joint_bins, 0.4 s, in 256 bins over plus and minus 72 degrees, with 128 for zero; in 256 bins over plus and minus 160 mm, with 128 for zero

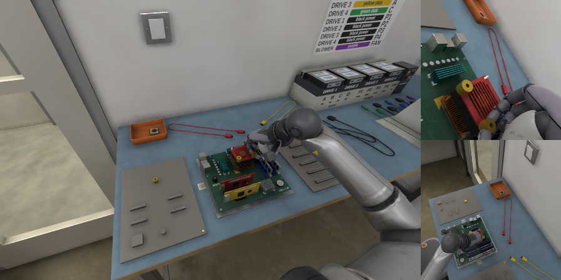R joints 148 110 56 124 78 83 -166, 395 -354 57, 0 0 -100, 100 6 0, 4, tips 14 26 90, 15 49 91, 6 37 61, -8 34 54. Torso joints 650. Base. Head -30 42. Camera 123 -44 474, 64 -37 -67, -50 -87 0

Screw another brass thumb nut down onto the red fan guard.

123 115 124 139 101 147 201 0 128 130 127 128 124 127 128 128 126 128 128 127 128 128 128 128 128 128
